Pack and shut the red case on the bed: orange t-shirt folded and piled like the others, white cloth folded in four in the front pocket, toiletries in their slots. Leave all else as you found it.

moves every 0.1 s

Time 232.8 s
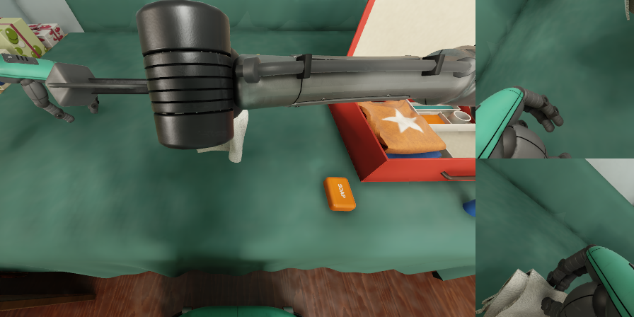C556 R490554314501595530502470595005t517539623i524559626m506558625r490543556l478542551e575524283 L409572331500600500428500431033t515477625i524429625m507428626r490460566l478461559e374534235 E500527

R518489504504498500500t503531485
R516491503503499500500i496481492
R509495502
R503498501
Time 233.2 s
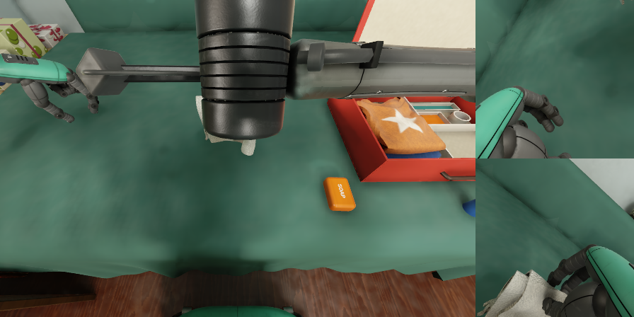C556 R496551316500594534500466594004t516540623i523560626m501557625r490543556l478542551e581523281 L409572332500600500428500431033t515477625i524429625m507428626r490460566l478461559e374534235 E500527

hold
hold
R500499499501500500500
hold
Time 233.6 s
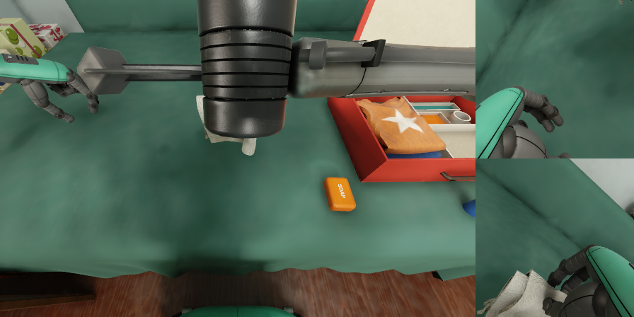C556 R496551316500594534500466594004t516540623i523560626m501557625r490543556l478542551e582523280 L409572331500600500428500431033t515477625i524429625m507428626r490460566l478461559e374534235 E500527

hold
R500500500
hold
hold
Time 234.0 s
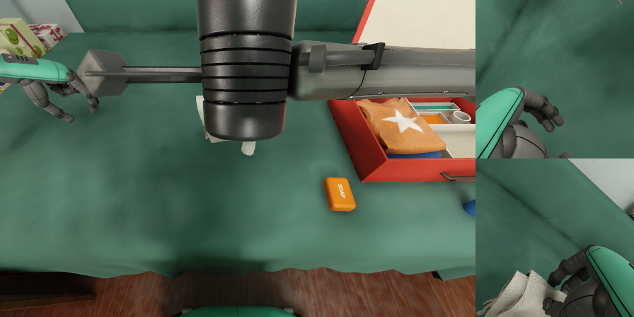C556 R496551316500594534500466594004t516540623i523560626m501557625r490543556l478542551e582523280 L409572331500600500428500431033t515477625i524429625m507428626r490460566l478461559e374534235 E500527

hold
hold
hold
hold
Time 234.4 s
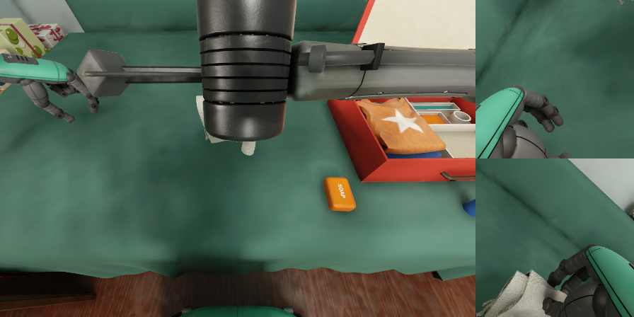C556 R496551316500594534500466594004t516540623i523560626m501557625r490543556l478542551e582523280 L409572331500600500428500431033t515477625i524429625m507428626r490460566l478461559e374534235 E500527

R513498501498500500500
R526496503496500500500
R536495504495500500500e535498482
R540494504495500500500e538497478
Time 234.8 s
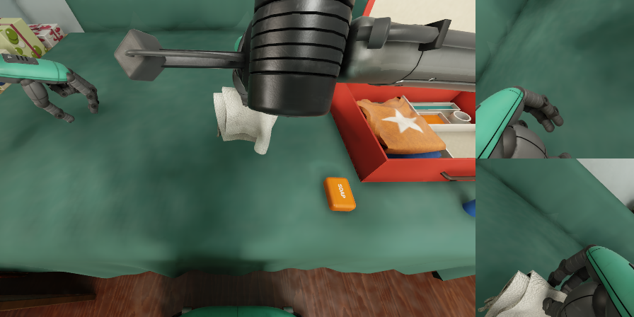C556 R503550317500595531500469595004t516540623i523560626m501556625r490543556l478542551e590523276 L409572331500600500428500431033t515477625i524429625m507428626r490460566l478461559e374534235 E500527

R544493504494500500500e539498474
R546494504493500500500e538500471
R547494505493500500500e535500468
R547493504494500500500e531499467
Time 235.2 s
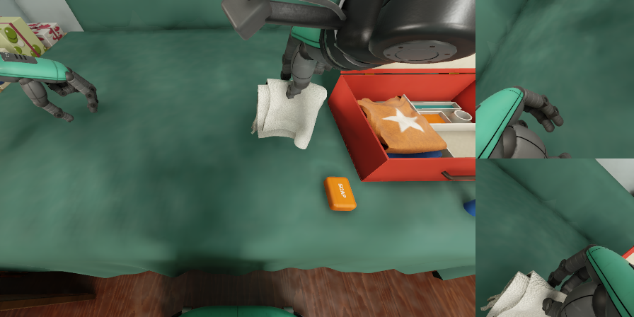C556 R524547318500598521500479598004t516539623i523560626m501556625r490543556l478542551e606523264 L409572331500600500428500431033t515477625i524429625m507428626r490460566l478461559e374534235 E500527

R545494504494500500500e527499468
R542495504494500499500e523500471
R537495504495500499500e516499476
R531495503496501500500e513499480
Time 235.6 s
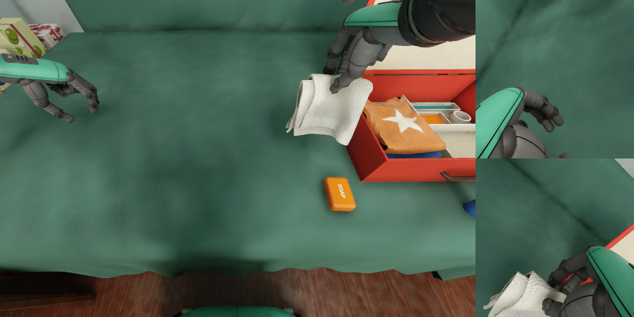C556 R540546320500599513499487599004t516539623i522560626m501556624r490543556l478542551e616522252 L409572331500600500428500431033t515477625i524429625m507428626r490460566l478461559e374534235 E500527

R519497502
R507499501499500500500
hold
hold
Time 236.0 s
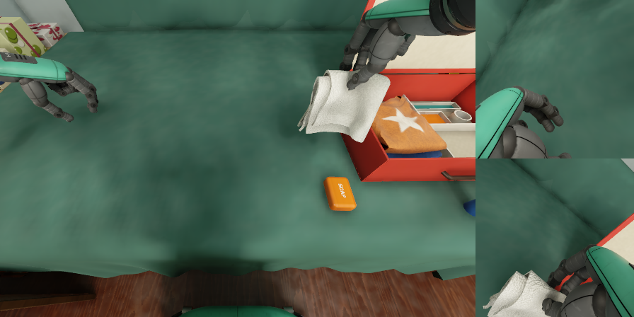C556 R547544320500599511500489599004t516539623i522560626m501556624r490543556l478542551e618522248 L409572331500600500428500431033t515477625i524429625m507428626r490460566l478461559e374534235 E500527

hold
hold
hold
hold
